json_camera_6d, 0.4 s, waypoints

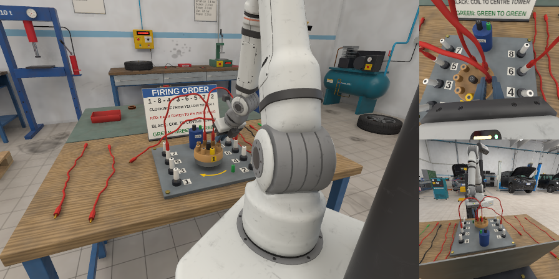R 41 -6 865, -32 50 81, 86 -20 47, 13. Base. Camera 475, 0 -91 -40
{"arm": {"position": [0.041, -0.006, 0.865], "rotation": [-0.394, -0.844, 0.363, 0.861, -0.200, 0.468], "gripper": 0.013}, "base": [0.000, 0.000, 0.000]}

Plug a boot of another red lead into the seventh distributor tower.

{"arm": {"position": [0.041, 0.009, 0.872], "rotation": [-0.399, -0.837, 0.375, 0.862, -0.203, 0.464], "gripper": 0.000}, "base": [0.000, 0.000, -0.001]}
